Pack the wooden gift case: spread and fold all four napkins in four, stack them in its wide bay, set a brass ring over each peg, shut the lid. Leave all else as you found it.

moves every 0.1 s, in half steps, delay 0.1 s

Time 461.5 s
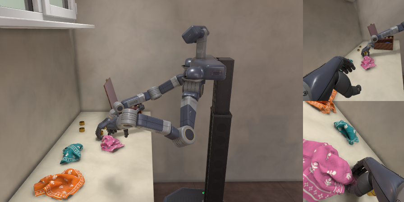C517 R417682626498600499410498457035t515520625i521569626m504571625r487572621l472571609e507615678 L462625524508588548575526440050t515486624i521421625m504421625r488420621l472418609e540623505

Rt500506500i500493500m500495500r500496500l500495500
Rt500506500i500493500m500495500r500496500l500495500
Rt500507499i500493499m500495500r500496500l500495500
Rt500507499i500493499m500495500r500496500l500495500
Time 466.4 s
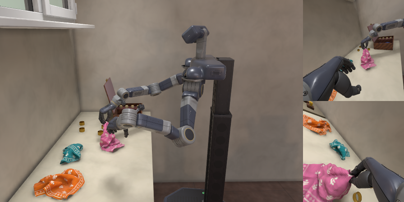C517 R422648618484598493411482458000t514540625i522551626m506551626r487547622l472549609e508610690 L462625524508588548575526440050t515486624i521421625m504421625r488420621l472418609e540623505

R517420477493500513500
R518422479493500513500
R520422478494500514500e494484506
R519422476492500515500e493482504
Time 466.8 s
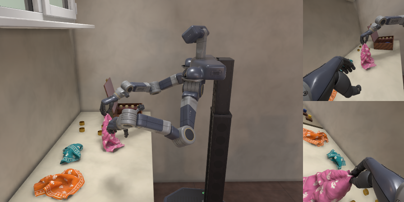C517 R425629612472595487414469459000t514540625i522551626m506551626r487547622l472549609e507608692 L462626524508587548575526440050t515486624i521421625m504421625r488420621l472418609e540623505

R519422476492500515500e495488498
R521424475493500517500e494488497
R520424474492502518500e493486495
R520424474492502518500
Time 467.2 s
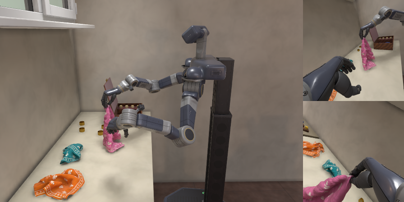C517 R428614606462591482418458462000t514540625i522551626m506551626r487547622l472549609e506605691 L462625524508588548575526440050t515486624i521421625m504421625r488420621l472418609e540623505

R520422474492500518500
R519422476492500518500
R517422477492502515500
R517422477492502515500e485474485
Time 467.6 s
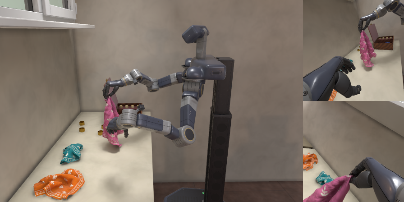C517 R431597600450584478424445466000t514540625i522551626m506551626r487547622l472549609e503602688 L462626524508588548575526440050t515486624i521421625m504421625r488420621l472418609e540622505

R517422477492500515500e485470485
R514422479494500514500e486470482
R514422479494502514500e486470478
R512422480494502514500e487472475
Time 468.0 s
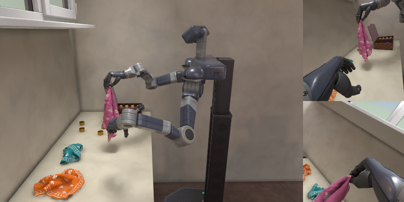C517 R434580595441577474430436469000t514540625i522551626m506551626r487547622l472549609e500595684 L462625524508588548575526440050t515486624i521421625m504421625r488420621l472418609e540623505

R511428483493502513500e489472479
R511438487495502512500
R509454491496500509500
R506468494498500505500
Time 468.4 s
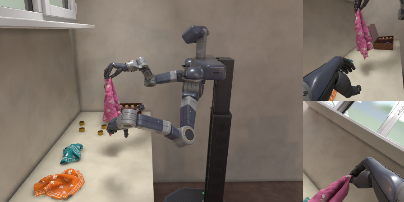C517 R435566591435570472435429472000t514540625i522551626m506551626r487547622l472549609e498590680 L462626524508587548575526440050t515486624i521421625m504421625r488420621l472418609e540623505

R504482498499500503500
hold
hold
hold
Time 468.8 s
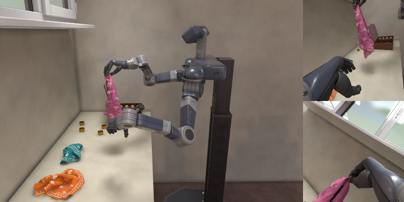C517 R435564591434570472436428472000t514540625i522551626m506551626r487547622l472549609e498589680 L462626524508588548575526440050t515486624i521421625m504421625r488420621l472418609e540623505

hold
hold
R504500503
hold
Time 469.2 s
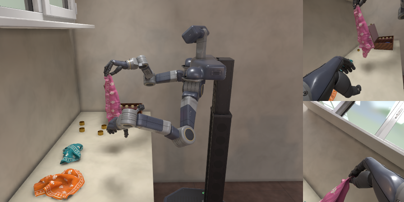C517 R435564591434570472436428472000t514540625i522551626m506551626r487547622l472549609e498589680 L462626524508588548575526440050t515486624i521421625m504421625r488420621l472418609e540623505

hold
hold
hold
hold
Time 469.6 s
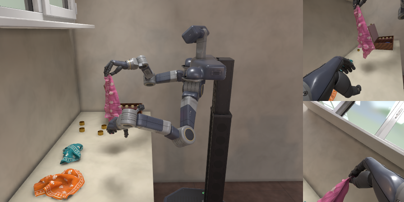C517 R435564591434570472436428472000t514540625i522551626m506551626r487547622l472549609e498589680 L462626524508588548575526440050t515486624i521421625m504421625r488420621l472418609e540623505

hold
hold
hold
hold
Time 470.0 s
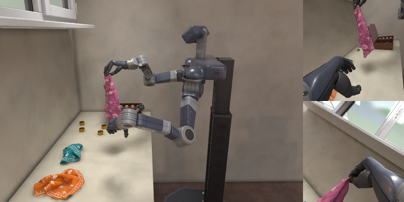C517 R435564591434570472436428472000t514540625i522551626m506551626r487547622l472549609e498589680 L462626524508588548575526440050t515486624i521421625m504421625r488420621l472418609e540623505

hold
hold
hold
hold
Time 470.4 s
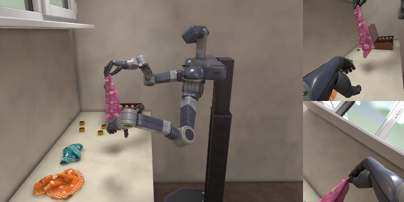C517 R435564591434570472436428472000t514540625i522551626m506551626r487547622l472549609e498589680 L462626524508588548575526440050t515486624i521421625m504421625r488420621l472418609e540623505

hold
hold
hold
hold
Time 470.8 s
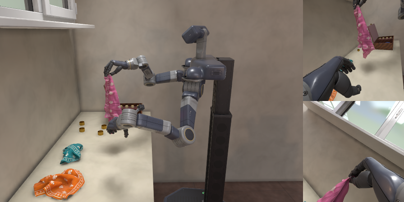C517 R435564591434570472436428472000t514540625i522551626m506551626r487547622l472549609e498589680 L462626524508588548575526440050t515486624i521421625m504421625r488420621l472418609e540623505

hold
hold
hold
hold
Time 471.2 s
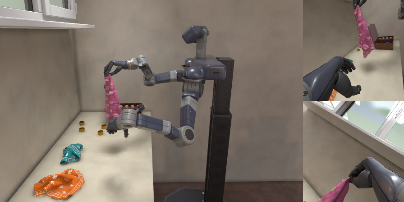C517 R435564591434570472436428472000t514540625i522551626m506551626r487547622l472549609e498589680 L462626524508588548575526440050t515486624i521421625m504421625r488420621l472418609e540623505

hold
hold
hold
hold
hold
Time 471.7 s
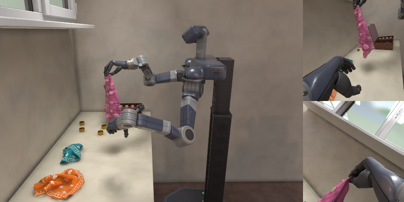C517 R435564591434570472436428472000t514540625i522551626m506551626r487547622l472549609e498589680 L462626524508588548575526440050t515486624i521421625m504421625r488420621l472418609e540623505

hold
hold
hold
hold
hold
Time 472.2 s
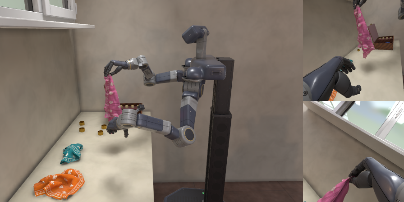C517 R435564591434570472436428472000t514540625i522551626m506551626r487547622l472549609e498589680 L462626524508588548575526440050t515486624i521421625m504421625r488420621l472418609e540623505

hold
hold
hold
hold
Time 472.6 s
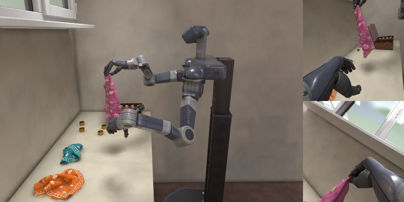C517 R435564591434570472436428472000t514540625i522551626m506551626r487547622l472549609e498589680 L462626524508588548575526440050t515486624i521421625m504421625r488420621l472418609e540623505

R503498505500498500500 L502498504
R501498506500492500500 L499496507502498499500
R501498506500488500500 L497496511501498497500
R498498508500484500500 L495494512503498496500
R496498509498480501500 L493494513503496496500
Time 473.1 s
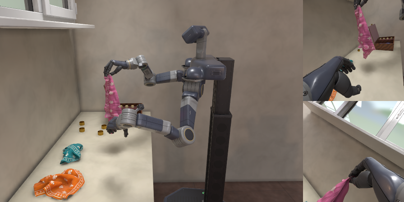C517 R435564591436570468438428468000t514540625i522551626m506551626r487547622l472549609e499590683 L461625525509587548576525441050t515486624i521421625m504421625r488420621l472418609e539623506

R498498508498478501500e508498532 L492494515503496496500
R498498508500476500500 L493494517503496496500
R496498509500476500500 L492494515503496496500
R496498509500476500500 L492494515503496494500
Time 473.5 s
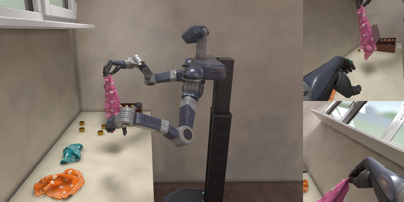C517 R434564592442570457444428458000t514540625i522550626m506551626r487547622l472549609e500589690 L459624528510586551579524444050t515486624i521421625m504421625r488420621l472418609e537623506

R496496509500476500500 L492494515503496494500
R496496509500476500500 L492494515504496495500
R498498508498476501500 L494494514503494496500
R498498508498478501500 L494494514503494496500
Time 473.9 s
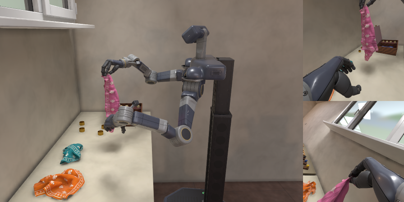C517 R432564593451570448453428449000t514540625i522550626m506551626r487547622l472549609e502588693 L457623531512584554582523447050t515486624i521421625m504421625r488420621l472418609e536623507

R498498508500478500500 L493494517503496496500
R497498506500476500500 L493494517504496495500
R497498506500476500500 L492494515504496495500
R495498507500476500500 L492494515504496495500
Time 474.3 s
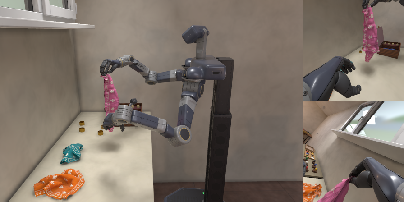C517 R431564594462570439463428441000t514540625i522550626m506551626r487547622l472549609e501590691 L455622534513581557584521451050t515486624i521421625m504421625r488420621l472418609e534623507

R497496506500476500500 L492494515503496496500
R497498506500476500500 L492494515503496496500
R498498508500476500500 L492494515503496496500
R496498509500476500500 L492494515505494497500
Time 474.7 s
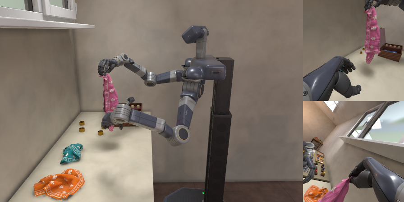C517 R430564595472570434473428436000t514540625i522550625m506551626r487547622l472549609e499590685 L453621537514580559586519453050t515486624i521421625m504421625r488420621l472418609e533623508

R495496507500476500500 L493494517505494497500
R497496506500478500500 L495494516504496495500
R497498506500478500500 L494494514504496495500
R497498506501480502500 L493494513503496496500
